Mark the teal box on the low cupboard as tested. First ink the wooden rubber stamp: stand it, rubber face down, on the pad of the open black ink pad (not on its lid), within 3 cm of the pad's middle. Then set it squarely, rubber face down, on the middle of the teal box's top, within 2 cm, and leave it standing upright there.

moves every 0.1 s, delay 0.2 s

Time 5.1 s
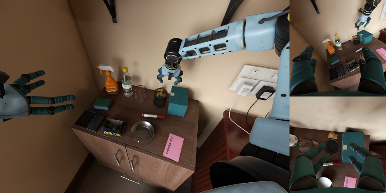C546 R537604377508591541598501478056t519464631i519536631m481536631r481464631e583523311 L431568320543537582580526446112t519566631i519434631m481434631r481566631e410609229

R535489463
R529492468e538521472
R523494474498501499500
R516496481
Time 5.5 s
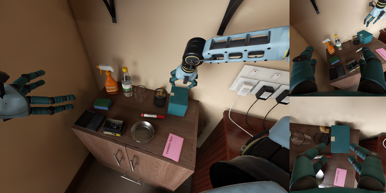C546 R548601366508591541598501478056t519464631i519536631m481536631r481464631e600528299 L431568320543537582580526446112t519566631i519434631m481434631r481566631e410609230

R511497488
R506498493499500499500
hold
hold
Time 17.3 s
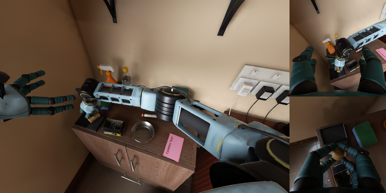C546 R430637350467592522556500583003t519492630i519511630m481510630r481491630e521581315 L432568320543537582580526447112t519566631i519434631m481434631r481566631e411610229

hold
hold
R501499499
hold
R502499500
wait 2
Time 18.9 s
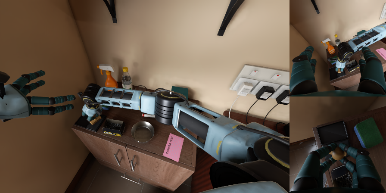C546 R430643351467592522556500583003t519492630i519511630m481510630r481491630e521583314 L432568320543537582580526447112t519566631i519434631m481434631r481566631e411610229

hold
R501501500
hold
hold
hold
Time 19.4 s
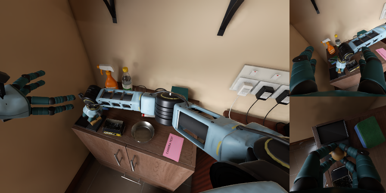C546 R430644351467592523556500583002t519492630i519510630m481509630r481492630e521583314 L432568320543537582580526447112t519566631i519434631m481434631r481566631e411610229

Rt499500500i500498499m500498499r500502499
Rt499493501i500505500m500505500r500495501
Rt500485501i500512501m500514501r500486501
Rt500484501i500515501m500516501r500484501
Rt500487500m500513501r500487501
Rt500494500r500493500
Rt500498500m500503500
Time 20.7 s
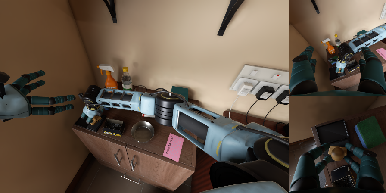C546 R430644351467592523556500583032t519476631i519524631m481524631r481476631e521583313 L432568320543537582580526447112t519566631i519434631m481434631r481566631e411610229

R500496501t500505500i500495500m500495500r500505500
Rt500505500i500495500m500495500r500505500
Rt500505500m500495500
Rt500505500i500495500m500495500r500505500
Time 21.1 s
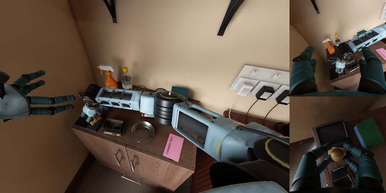C546 R430643351467592523556500583021t519482631i519519631m481519631r481481631e520582314 L432568320543537582580526447112t519566631i519434631m481434631r481566631e411610229

Rt500505500i500495500m500495500r500505500
Rt500505500m500495500r500505500
Rt500504500i500495500m500495500r500505500
Rt500501500i500499500m500499500r500501500
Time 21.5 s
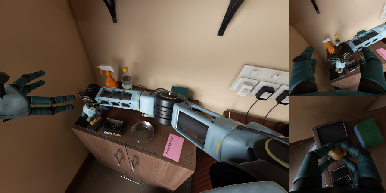C546 R430643351467592523556500583010t519488631i519514631m481513631r481486631e520582314 L432568320543537582580526447112t519566631i519434631m481434631r481566631e411610229

Rt500503498i500495498m500494497r500505498
Rt500503498i500495498m500494497r500505497
R502498499t500505498i500494498m500493497r500507497
R502492499e501501500
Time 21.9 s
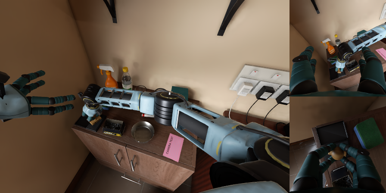C546 R430643351467592523556500583004t519490630i519511630m481511630r481489630e520582314 L432568320543537582580526447112t519566631i519434631m481434631r481566631e411610229

R503484500r500505499
R508471501500502500500
R517460503500505500500
R532457506500509500500
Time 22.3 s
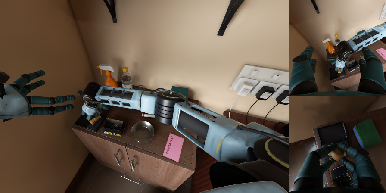C546 R431638352467592523557500582002t519491630i519510630m481510630r481490630e522582315 L432568320543537582580526447112t519566631i519434631m481434631r481566631e411610229

R546461510500513500500
R556472513500515500500
R561480515499516500500
R564487515499517500500e549502507
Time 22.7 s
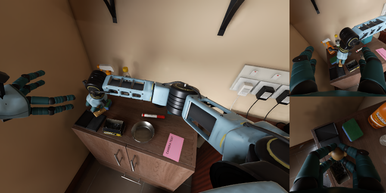C546 R447624355470591529569500572002t519491630i519510630m481510630r481491630e536579321 L432568320543537582580526447112t519566631i519434631m481434631r481566631e410610229

R565490515499518499500
R565491515499519499500
R565491515499519499500
R565491515500519499500
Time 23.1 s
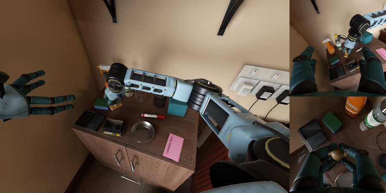C546 R467620360476591533582500558002t519491630i519510630m481510630r481491630e554579323 L432568320543537582580526446112t519566631i519434631m481434631r481566631e410609229

R565492515500520499500
R564492516500520499500
R564491516499520499500
R564491515499519499500
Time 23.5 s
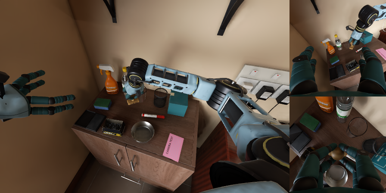C546 R490617366485591538593500537002t519491630i519510630m481510630r481491630e571577321 L431568320543537582580526446112t519566631i519434631m481434631r481566631e410609229

R565491515500519499500
R565492515500518500500
R564491515500518500500
R564492515500517499500
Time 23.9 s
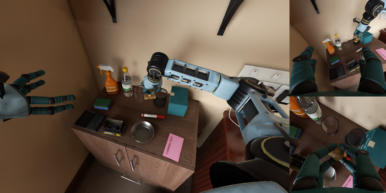C546 R516614373494591540599501512002t519491630i519510630m481510630r481491630e585572316 L431568320543537582580526446112t519566631i519434631m481434631r481566631e410609229

R563492515500517499500
R562495514500515499500
R559497514500514500500
R549504511500509500500
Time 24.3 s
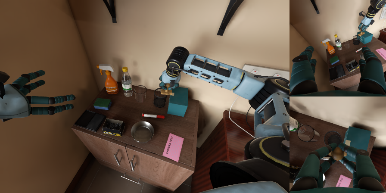C546 R536612378502591540600500494002t519491630i519510630m481510630r481491630e596567310 L431568320543537582580526446112t519566631i519434631m481434631r481566631e410609229

R538510508
R523512504
R511511501
R503507500
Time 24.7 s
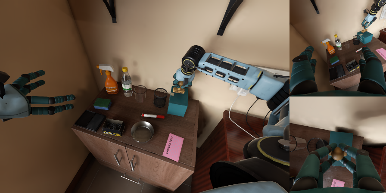C546 R551616382505592540599501487002t519491630i519510630m481510630r481491630e601564305 L431568320543537582580526447112t519566631i519434631m481434631r481566631e410609229

R500503499
hold
hold
hold
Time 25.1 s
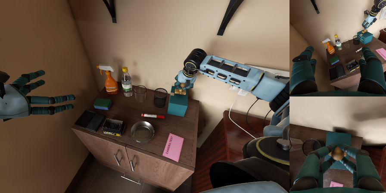C546 R551617382505591540599500487002t519491630i519510630m481510630r481491630e602564304 L431568320543537582580526447112t519566631i519434631m481434631r481566631e410609229

hold
hold
R498499498
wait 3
R499502499500501500500
R499506499500503500500
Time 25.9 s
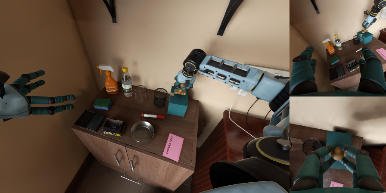C546 R551617382505591540599500487002t519491630i519510630m481510630r481491630e602564305 L431568320543537582580526447112t519566631i519434631m481434631r481566631e410609229

R499510499
R500510499500503500500
R500508499
R500506499
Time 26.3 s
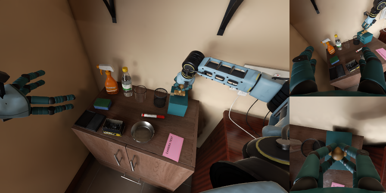C546 R551620382506592540599500484002t519491630i519510630m481510630r481491630e601565305 L431568320543537582580526447112t519566631i519434631m481434631r481566631e410609229

R500504498
R500503498
hold
hold
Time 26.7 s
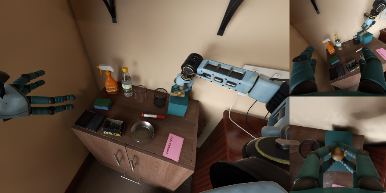C546 R551622382507592540598500483001t519492630i519509630m481509630r481491630e601566305 L431568320543537582580526447112t519566631i519434631m481434631r481566631e410609230

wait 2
Rt499499500i500500499m500499499r500500499
Rt499487502i500511501m500511502r500489501
Rt499475502i500524502m500525502r500476502
Rt500473501i500527501m500528501r500473501
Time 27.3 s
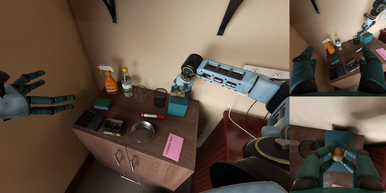C546 R551623382507592540598500483012t518485631i519514630m481513630r481487630e601566305 L431568320543537582580526447112t519566631i519434631m481434631r481566631e410609229

Rm500521500
hold
hold
Ri500502500
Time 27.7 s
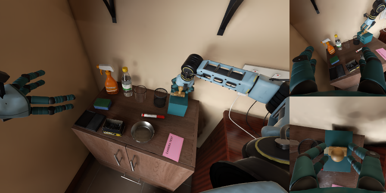C546 R551623382507592540598500483057t519463631i519536631m481536631r481464631e601566305 L431568320543537582580526447112t519566631i519434631m481434631r481566631e410609229

R500497498r500499500
R499494497
R499486493
R498477489
R497467485
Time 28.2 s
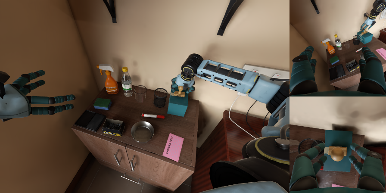C546 R551622381507592540598500483059t519462631i519538631m481538631r481462631e601565305 L431568320543537582580526447112t519566631i519434631m481434631r481566631e410609229

R496458481
R496453479
R496455479
R497463483
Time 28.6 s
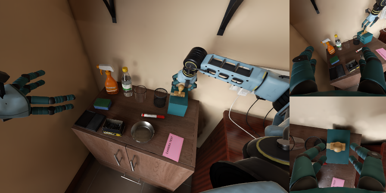C546 R550610376506591540598501483060t519462631i519538631m481538631r481462631e604561303 L431568320543537582580526447112t519566631i519434631m481434631r481566631e410609229

R498473488
R499484493
R499492496
hold
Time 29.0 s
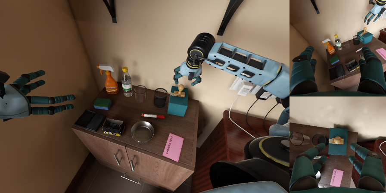C546 R549598371507591540598500483060t519462631i519538631m481538631r481462631e605558302 L431568320543537582580526447112t519566631i519434631m481434631r481566631e410609230

hold
hold
hold
hold
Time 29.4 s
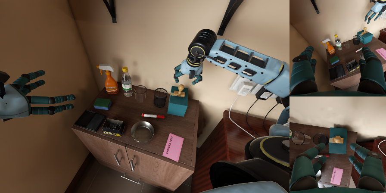C546 R549596371507592540598500483060t519462631i519538631m481538631r481462631e605558302 L431568320543537582580526447112t519566631i519434631m481434631r481566631e410609229

hold
hold
hold
hold
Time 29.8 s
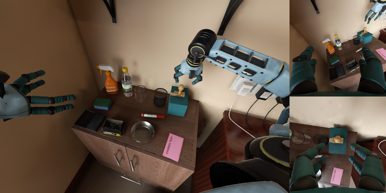C546 R549597371507592540598500483060t519462631i519538631m481538631r481462631e605558302 L431568320543537582580526447112t519566631i519434631m481434631r481566631e410609229

hold
hold
hold
hold
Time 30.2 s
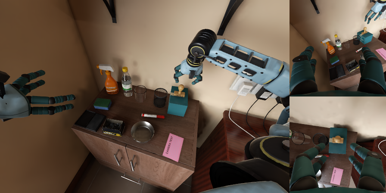C546 R549597371507592540598500483060t519462631i519538631m481538631r481462631e605558302 L431568320543537582580526447112t519566631i519434631m481434631r481566631e410609229

done
